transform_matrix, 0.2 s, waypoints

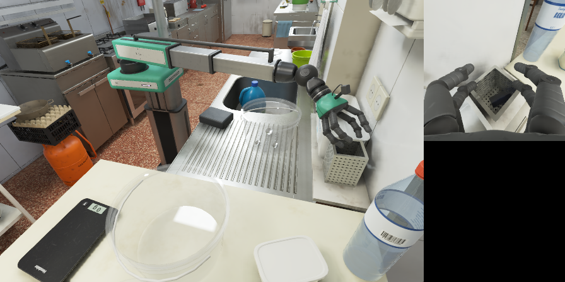R 445 1047 247, 59 63 -50, 73 -68 0, 68, tips 18 -42 146, 18 42 146, -18 42 147, -18 -42 146. Camera 1086 838 676, -74 -29 -61, -32 95 -7
matrix: 0.345 0.731 0.589 0.445 0.367 -0.683 0.632 1.047 0.864 -0.002 -0.504 0.247; gripper: 0.068; thumb: 0.018 -0.042 0.146; index: 0.018 0.042 0.146; middle: -0.018 0.042 0.147; ring: -0.018 -0.042 0.146

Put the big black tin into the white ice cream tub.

matrix: 0.313 0.731 0.607 0.443 0.341 -0.683 0.646 1.045 0.886 0.005 -0.463 0.256; gripper: 0.069; ring: -0.018 -0.043 0.146
